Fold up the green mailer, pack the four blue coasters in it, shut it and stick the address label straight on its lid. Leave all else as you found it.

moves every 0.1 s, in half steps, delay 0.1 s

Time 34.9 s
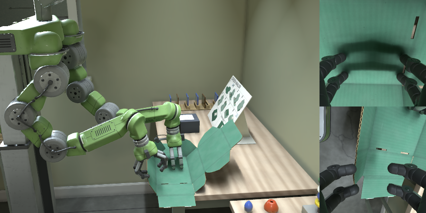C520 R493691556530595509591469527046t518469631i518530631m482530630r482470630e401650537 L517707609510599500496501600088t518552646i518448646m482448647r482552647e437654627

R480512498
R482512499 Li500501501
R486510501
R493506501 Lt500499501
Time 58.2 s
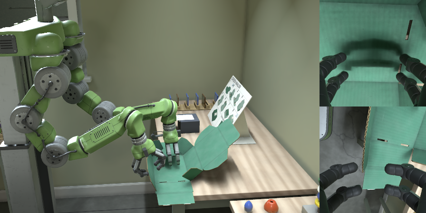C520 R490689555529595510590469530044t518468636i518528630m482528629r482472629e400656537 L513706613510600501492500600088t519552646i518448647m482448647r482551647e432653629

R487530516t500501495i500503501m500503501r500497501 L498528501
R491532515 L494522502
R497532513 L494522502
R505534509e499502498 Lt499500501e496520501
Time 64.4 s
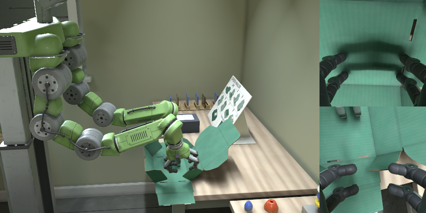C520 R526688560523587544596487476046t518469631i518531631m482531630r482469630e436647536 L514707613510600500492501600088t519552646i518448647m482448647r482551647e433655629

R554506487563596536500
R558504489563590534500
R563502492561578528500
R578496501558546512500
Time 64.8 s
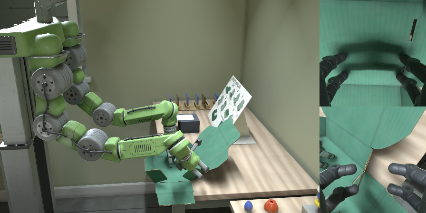C520 R537688558537571561560532427046t518469631i518531631m482531630r482469630e439647532 L514707613510600500492501600088t519552646i518448647m482448647r482551647e433655629

R593490510555518494500
R598486513550504485500 Lt499497501
R589488524544500485500 Li500503501
R554490541528500490500
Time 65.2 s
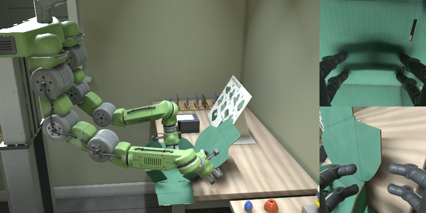C520 R554686559545547575550556434046t518469631i518531631m482531630r482469630e451645528 L514707613510599500492501600088t519552646i518448647m482448647r482551647e433655629

R516496561511500494500
R489498566499494493500
R474496554496486488500
R459494528494468479500 Lt500496500
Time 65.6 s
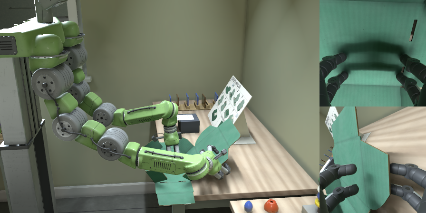C520 R559684571545535582556561443046t518469631i518531631m482531630r482469630e456645531 L514707613510599500491501600088t518552647i518448646m482448647r482551647e433655629

R443492505493452472500
R435490493492444468500
R433488490491442464500
R433490487489440460500
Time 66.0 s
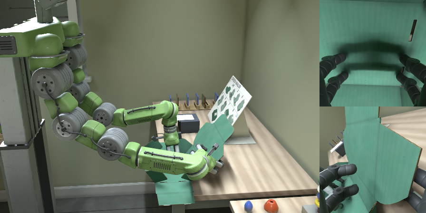C520 R547682572525533591581544462046t518469631i518531631m482531630r482469630e458644528 L514707613510600500492501600088t518552646i518448646m482448647r482551647e433655629

R435492486486436457500
R435496483485434453500
R441496484485436453500
R460500489489458468500i500499500
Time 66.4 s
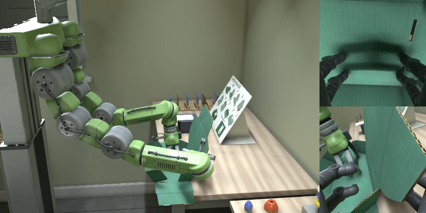C520 R533681569496539592599513499047t518469631i518532631m482531630r482469630e462640527 L514707613510599500492501600088t518552646i518448646m482448647r482551647e433655629

R483500495496480485500
hold
Li500504502
hold
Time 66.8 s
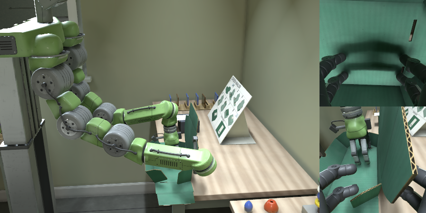C520 R529681568488542590599503512046t518469631i518532631m482531630r482469630e463639526 L514707613510599500492501600088t518552646i518448646m482448647r482551647e433655629

Ri500498500
R497500503 Lt500497501
hold
hold
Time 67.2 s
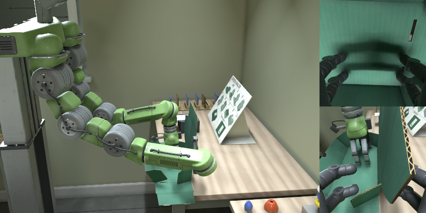C520 R529681568488542590599503512046t518469631i518531631m482531630r482469630e463639526 L514707613510599500492501600088t518552646i518448647m482448647r482551647e433655629

Li500504501
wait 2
Rt500497501i500504502m500503502r500497502
Rt500482507i500520509m500519509r500481509
Rt500457507i500547509m500546509r500454509
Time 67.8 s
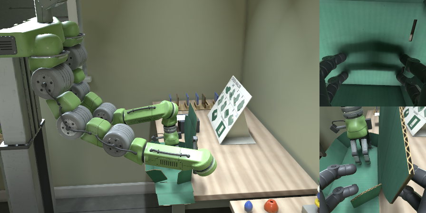C520 R529681568488542590599503512055t518465633i518536634m482536634r482465633e463639527 L514707613510599500492501600088t518552647i518448647m482448647r482551647e433655629

Rt500443499i500562498m500562498r500438498
Rt500449490i500552489m500553489r500447489
Ri500530487 Lt500496500
Rt500487493r500488493
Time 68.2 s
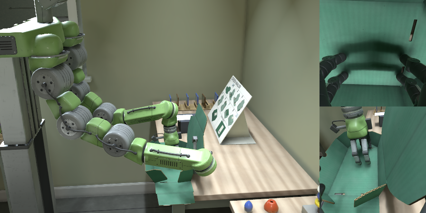C520 R529681568488542590599503512126t519407632i518596633m482596633r482404633e463639527 L514707613510599500492501600088t518552647i518448647m482448647r482551647e433655629

Rt500496497
Lt500496501
R489506496497496500500t500499499
R472516484494488499500
R460528479490484498500i500502499
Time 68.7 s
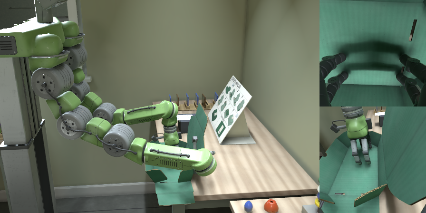C520 R529681568487543590599503513126t519399627i518601629m482602629r482398629e463639526 L514707613510599500492501600088t518552647i518448646m482448647r482551647e433655629

R461536483489484496500
R469544494488484494500i500501499
R478552505488486494500
R482554512488488492500
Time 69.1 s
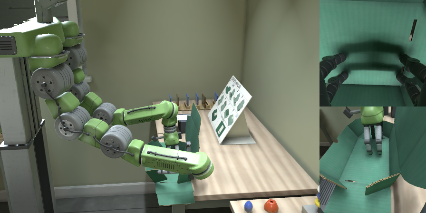C520 R520690564478550584597502525126t519399627i518604628m482602629r482398629e461642527 L514707613510599500492501600088t518552647i518448646m482448647r482551647e433655629

R479552515487492490500
R473550511487496490500
R470546511490500490500
R470542511488502489500
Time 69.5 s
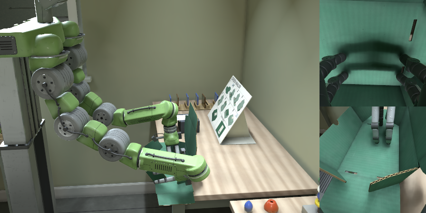C520 R516700566477558578596498529126t519399627i518602629m482602629r482398629e455648530 L514707613510599500492501600088t518552647i518448646m482448647r482551647e433655629

R475538510485502484500
R480530511485508484500
R485518517487518487500i500499500
R490508523492524493500
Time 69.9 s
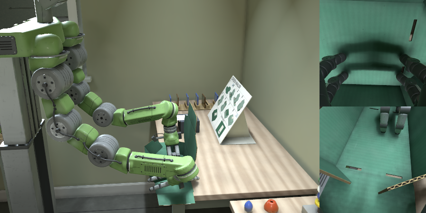C520 R512707567488567573596491525126t519399627i518603628m482602629r482398629e442655533 L514707613510599500492501600088t518552647i518448646m482448647r482551647e433655629

R493502526495528497500 Lt500495500
R495498522494522502500 Li500505502
R499494514492510509500i500503498
R503490507490502513500i500501500m500493504r500507504 Li500504502
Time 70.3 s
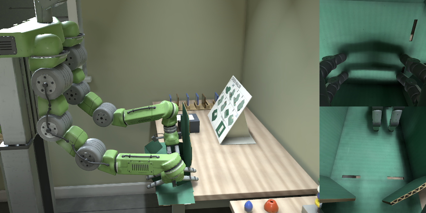C520 R511708570501570572599489509126t518399627i518600630m482602629r482398629e434658535 L514707613510599500492501600088t518553647i518449646m482448647r482551647e433655629

R505488503490500513500i500499500m500487508r500513508
R504486502493500513500i500499501m500487508r500513508 Li500503501
R502484499493498513500m500488508r500512508
R502484499493498513500m500489508r500511507
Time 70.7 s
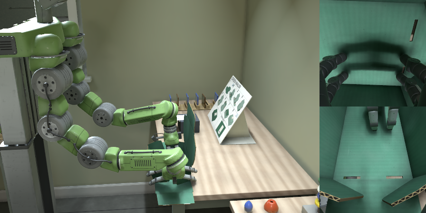C520 R511706570496573568600498508126t518399627i518601630m482591635r482408635e437655535 L514707613510600500492501600088t518553646i518449647m482448647r482551647e433655629

R502482499493498511500m500488508r500512508
R502484499495500509500m500488507r500512507 Li500503502
Rm500487504r500511505
R500498500m500489503r500511503 Lt500495501
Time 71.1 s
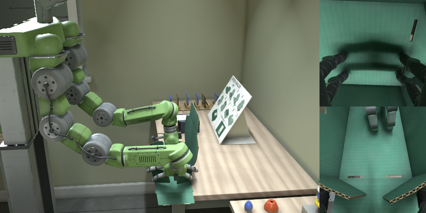C520 R511703570490575565599506508126t518399627i518603628m482579644r482421644e441652535 L514707613510600500492501600088t518552646i518448646m482448647r482551647e433655629

Rt500503502i500495504m500498501r500502501
Rt500505504i500492506m500499501r500503501
Rt500505504i500492506
Rt500507505i500491507m500494503r500506503
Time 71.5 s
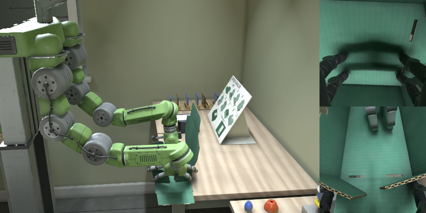C520 R511703569489575565599507508126t518401629i518600630m482573646r482428646e442652535 L514707613510599500492501600088t518552647i518448647m482448647r482551647e433655629

Ri500493505m500493503r500506503
Rt500506504i500492505m500492503r500507503 Li500502501
Rr500507502
Rm500494502r500507502
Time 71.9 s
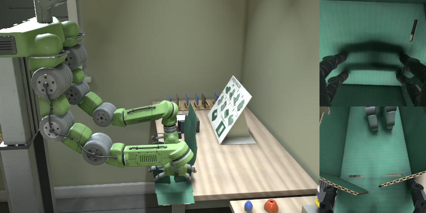C520 R512702569489575565599507508126t518406632i518595634m482570648r482431648e442652535 L514707613510599500492501600088t518552647i518448647m482448647r482551647e433655629

Ri500497502m500496501r500505502
R498506504t500501501i500498501m500497500r500502501
R498512504i500499500m500499500r500501500
R498518504m500500499r500500499
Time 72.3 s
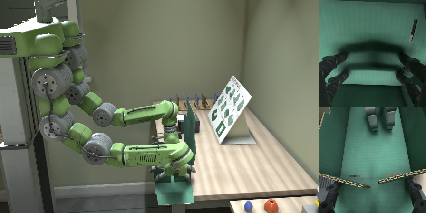C520 R512703569490575565599507508126t518407633i518593634m482567648r482434649e442652535 L514707613510599500492501600088t518552647i518448647m482448647r482551647e433655629

R497520503t500501501i500497501
R495520504t500502502
Li500501501
Lt500496500
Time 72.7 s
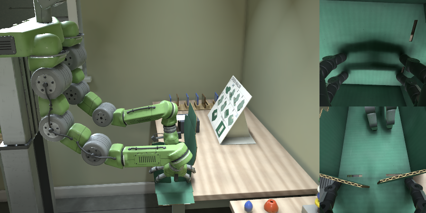C520 R512703569491576565600504508126t518408634i518593634m482566648r482433648e441653535 L514707613510599500492501600088t518552647i518448647m482448647r482551647e433655629

Rm500499500
Rm500501500 L494520502
Rm500501500 L496498501t501496501
L496470501503502500500
Rm500501500 L497440500t501499501
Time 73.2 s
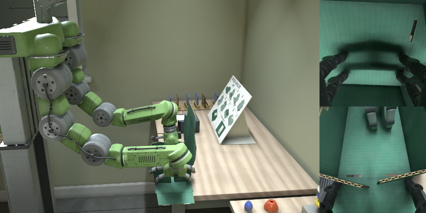C520 R512704569492575565600504508126t518408634i518592634m482566647r482433648e441653535 L513706613510600500492501600084t519549647i518448647m482448647r482551647e433654629

L498424501502500499500t500505500i500498500m500498500r500503500
L494430505500476500500t499511499i500491499m500493499r500508499
L488442510500448503500t499511499i500490499m500491499r500509499
Rm500499500 L485454520498426504500
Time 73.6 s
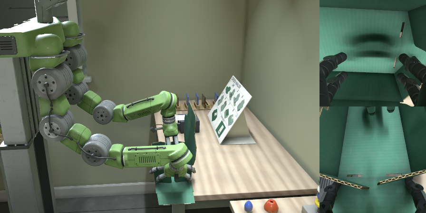C520 R512704569492575565600504508126t518408635i518592634m482566647r482433648e441653535 L513692614510599502482500598095t519556647i518445647m482444647r482556647e434649629

L483464529498420504500r500504500
L484476547494414505500m500499500
L486484563488408504500
L488494574485404504500
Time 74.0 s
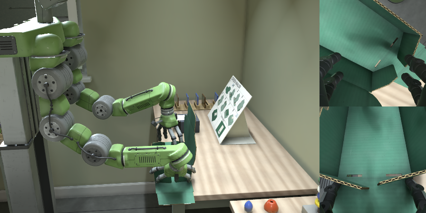C520 R512704569492575565600504508126t518408635i518592634m482567647r482433648e441653535 L509686621506600503431502572105t518560647i518439647m482439646r482561646e432644632

L487500580485404504500e490490532
Rm500499501 L489506578485406504500e488498530
L491514572487410503500
L495534551491438502500
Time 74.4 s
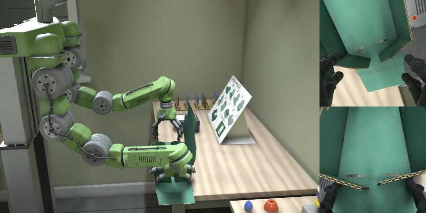C520 R512704569492575565600504508126t518408635i518592634m482567647r482433648e441653535 L507686635504600496402504521105t518560647i518439647m482439646r482561646e431642637

R493516501 L494556528
L499558496500496500500
L502542465
L504522448
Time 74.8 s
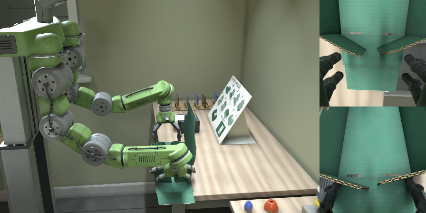C520 R512704569492575565600504508126t518408635i518592634m482567647r482433648e441653535 L506695641504600493400503493105t518560647i518439647m482439646r482561646e429645639

L503510446500500500500
L504504445
L505504442t501501500
Rr500500499 L503502441
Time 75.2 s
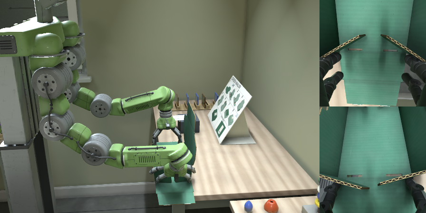C520 R512704569492576565600504508126t518408634i518592634m482567647r482433648e441653535 L507698630504600493400503493103t517559647i518440647m482439646r482561646e429646635

L503500443
L503500462t501502500i500498500
L500498484
L498476507
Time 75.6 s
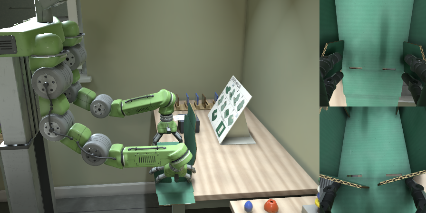C520 R512704569492575565600503508126t518408634i518592634m482567647r482433647e440653535 L508698620504600493400504493104t519560647i518440647m482439646r482561646e430645633

L498446520
L499428527
L497426525t500501499
L499448518
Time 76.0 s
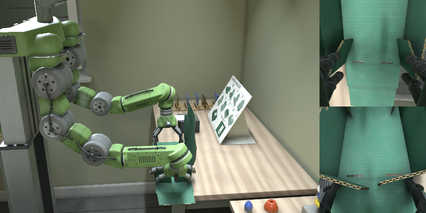C520 R512704569492575565600503508126t518408634i518592634m482567647r482433647e440653535 L508687624504600493400504493106t519561647i518439647m482439646r482561646e430640634

Lt499500500
L500498503i500500499
hold
Lt500499500
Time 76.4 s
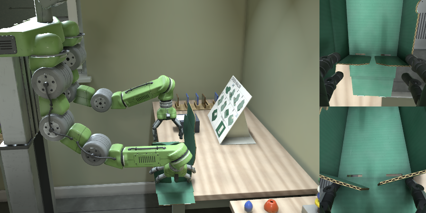C520 R512704569492575565600503508126t518408634i518592634m482567647r482433647e440653535 L508682625504600493400503493107t518562647i518439647m482439646r482561646e431638635

hold
hold
hold
Re508496501 L492502532502532493500t500497500i500505500m500504500r500496500e488522510
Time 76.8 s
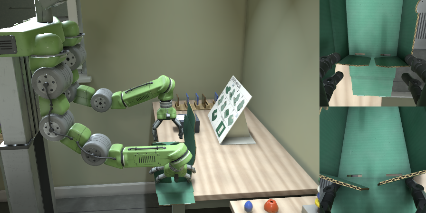C520 R512704569492575565600503508126t518408634i518592634m482567647r482433647e440653535 L507682625504600493400503493106t518561646i518439646m482439646r482561646e431638635

L484506567503564487500t500491500i500511500m500510500r500491500
L477508586502580483500t500489500i500514501m500513500r500488500
Ri500497502r500499501 L475510584502578483500t500491500i500514500m500513500r500488500
L472516580499574483500t500494500i500512495m500513495r500487497
